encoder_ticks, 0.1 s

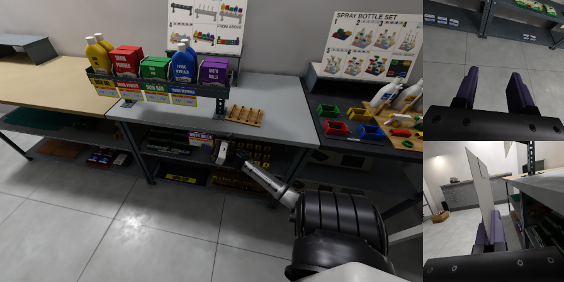R joints -20 27 33 99 -34 35 73, 407 -541 784, 95 15 27, 16 -99 0, 0. L joints 53 117 -106 118 8 -68 -34, 129 759 803, 6 89 -46, 99 1 13, 44. Torso joints 199. Base. Head -69 46. Camera 189 -75 1350, 25 -65 -72, -93 -36 0
1816,2357,2419,3172,1658,2441,2881,0,2646,3385,847,3388,2143,1276,1659,44,199,0,0,2048,1264,2569

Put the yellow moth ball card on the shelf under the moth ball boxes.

1754,2394,2444,3278,1669,2365,2937,0,2646,3384,846,3389,2142,1275,1659,44,199,0,0,2048,1266,2569
